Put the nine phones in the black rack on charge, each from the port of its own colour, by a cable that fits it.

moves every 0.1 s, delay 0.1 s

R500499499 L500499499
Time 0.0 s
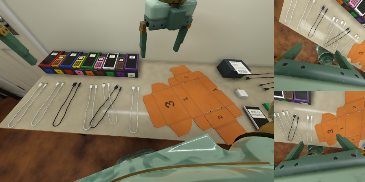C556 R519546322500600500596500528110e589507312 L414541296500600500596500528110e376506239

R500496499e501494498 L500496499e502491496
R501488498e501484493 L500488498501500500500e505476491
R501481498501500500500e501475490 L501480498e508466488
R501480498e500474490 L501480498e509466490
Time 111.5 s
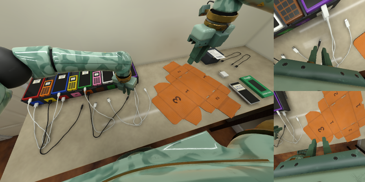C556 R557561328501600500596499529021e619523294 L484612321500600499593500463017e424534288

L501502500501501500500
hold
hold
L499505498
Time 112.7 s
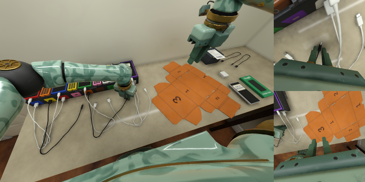C556 R557561328501600500596499529021e619523294 L483626320500600500593500464017e425543288

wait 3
L500501499
L500502499
L500503499
L500504500
hold
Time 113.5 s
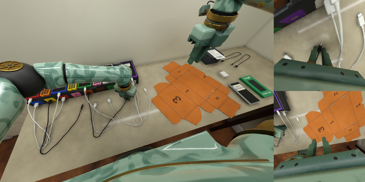C556 R557561328501600500596499529021e619523295 L483627320500600500593500464017e425544288

hold
L500503499500500500483
hold
L500502500
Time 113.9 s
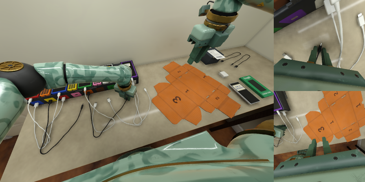C556 R557561328501600500596499529021e619523295 L483627320500600500593500464015e425545288

hold
hold
L499496500
L498490500
L496479500
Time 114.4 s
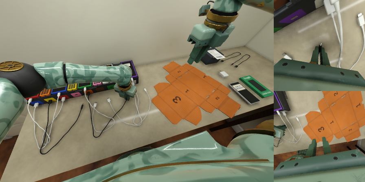C556 R557561328501600500596499529021e619523295 L483626320500600500593500464008e425544288

L495470500
L494464500
L493464498
L487468492500498500500
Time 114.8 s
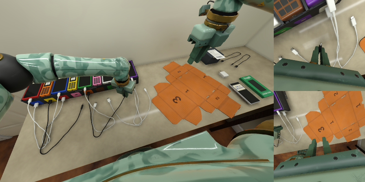C556 R557561328501600500596499529021e619523295 L481615320500600500593500464008e422537288

L480474484500496500500
L471482473499494500500
L463489463499492501500
L458494458499491501500
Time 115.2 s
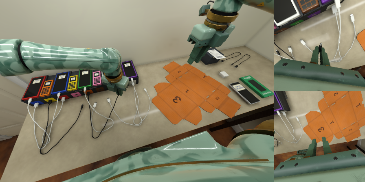C556 R557561328501600500596500529021e619523294 L474604314501600501595500468008e412527284

L456495456499490500500
L454496460499490500500
L451496466499490500500
L446498475499490500500
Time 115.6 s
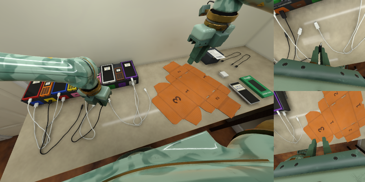C556 R557561328500600500596500529021e619523294 L456601297501600501598500481008e393522272

L442500482499490500500
L439500488499490501500
L438500490499490501500
L438500491500490501500
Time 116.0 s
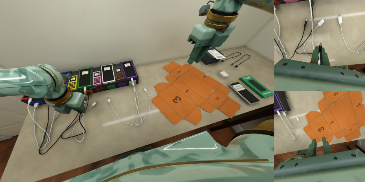C556 R557561328501600500596500529021e619523295 L433601289501600501600499495008e376523251

L438501493500490501500
L438501499500490501500
L438500506499490501500
L439500513500490501500
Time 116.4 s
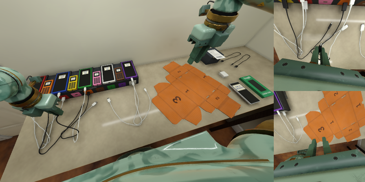C556 R557561328501600500596499529021e619523295 L408601287501600501600499510008e367527230

L441501517500490501500
L446505520501491501500
L454510521501493501500
L468516522502496501500e503502516
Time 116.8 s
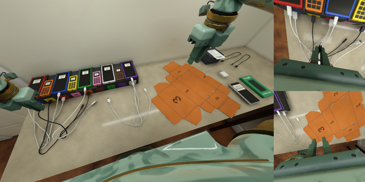C556 R557561328501600500596499529021e619523295 L384602293501600500597499523008e366529225

L480521522502498502500
L489518519
L494514513
L497507509
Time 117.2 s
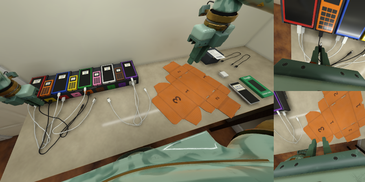C556 R557561328501600500596499529021e619523294 L375609301500600502596500527008e367531233

L498502507
L499500506
L499500505
L499500503
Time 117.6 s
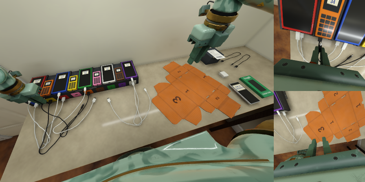C556 R557561328501600500596499529021e619523295 L374611305499600502596500527008e368532236

L499499502
hold
hold
hold
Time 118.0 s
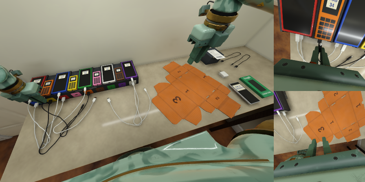C556 R557561328501600500596499529021e619523295 L373611306499600502596500527008e368532237

L500500500
L500499502
L499499503
L499498504
L499499504
L499499505
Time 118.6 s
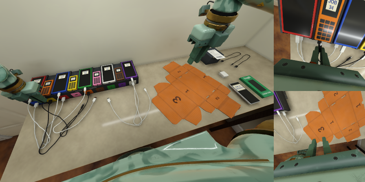C556 R557561328501600500596499529021e619523295 L373611307499600502596500527008e369532238

L498500506
L498499507
L499499506
L498499506
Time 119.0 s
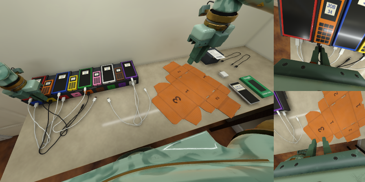C556 R557561328501600500596499529021e619523295 L372611309500600501596500527008e370532241

hold
hold
hold
L498499506
L498499508
